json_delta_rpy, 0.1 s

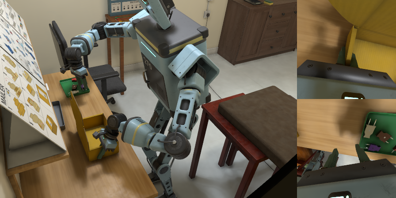R 412 -279 921, -13 13 -98, 33 -93 -17, 54. L 470 213 843, 47 1 -88, 1 -100 0, 9. Base. Camera 685 1110 1883, -37 -71 -61, -90 43 5

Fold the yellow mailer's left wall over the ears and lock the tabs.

{"right": {"position": {"x": -5.7, "y": -22.2, "z": -5.4}, "rotation": {"roll": -0.8, "pitch": 0.5, "yaw": -5.1}}, "left": {"position": {"x": 0.5, "y": -0.2, "z": 0.6}, "rotation": {"roll": 0.1, "pitch": 0.0, "yaw": 0.1}, "grip": 0.21}}
